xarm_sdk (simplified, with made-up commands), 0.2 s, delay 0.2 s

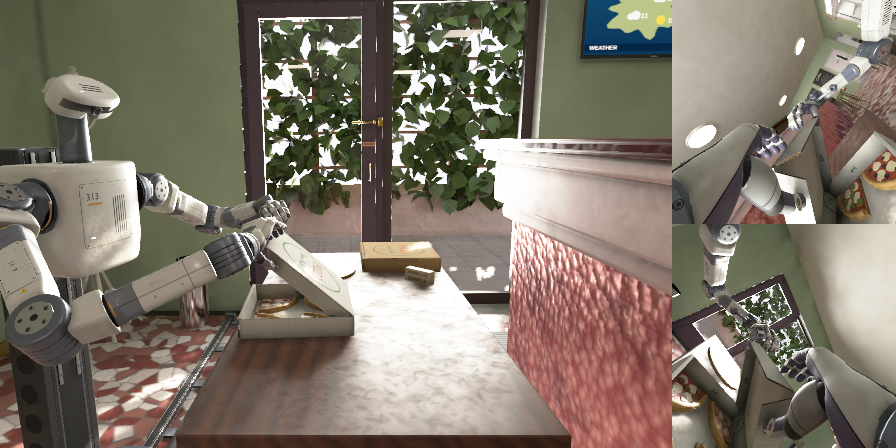R 563 36 1028, 20 80 -57, -32 60 73, 70, tips 15 4 124, 21 88 125, 4 88 125, -12 88 122, -28 91 109. L 497 229 1027, 64 -52 -56, -10 67 -73, 68, tips 17 -5 124, 21 -88 126, 4 -88 125, -13 -88 121, -27 -88 109. Base. Camera 1012 -927 1282, -28 94 -18, 96 29 -1
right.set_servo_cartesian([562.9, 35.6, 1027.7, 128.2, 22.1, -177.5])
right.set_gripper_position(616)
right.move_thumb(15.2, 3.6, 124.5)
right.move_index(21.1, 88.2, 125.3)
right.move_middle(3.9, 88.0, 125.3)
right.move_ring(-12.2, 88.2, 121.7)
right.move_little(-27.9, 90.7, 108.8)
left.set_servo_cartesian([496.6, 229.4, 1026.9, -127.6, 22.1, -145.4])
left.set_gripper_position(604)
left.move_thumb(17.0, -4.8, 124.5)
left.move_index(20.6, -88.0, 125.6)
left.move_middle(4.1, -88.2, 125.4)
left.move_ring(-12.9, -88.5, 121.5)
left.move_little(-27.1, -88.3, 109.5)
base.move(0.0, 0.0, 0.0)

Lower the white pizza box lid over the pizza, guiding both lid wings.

right.set_servo_cartesian([538.4, 32.9, 981.3, 135.3, 24.3, -175.4])
right.set_gripper_position(470)
right.move_thumb(18.1, 11.9, 124.5)
right.move_index(21.2, 87.7, 125.2)
right.move_middle(3.7, 88.2, 125.4)
right.move_ring(-12.2, 88.4, 121.5)
right.move_little(-27.9, 90.9, 108.9)
left.set_servo_cartesian([475.7, 217.6, 981.1, -135.1, 24.9, -147.4])
left.set_gripper_position(462)
left.move_thumb(17.8, -13.1, 124.6)
left.move_index(20.5, -88.2, 125.6)
left.move_little(-27.3, -90.1, 108.5)
base.move(-0.1, 0.2, 0.0)
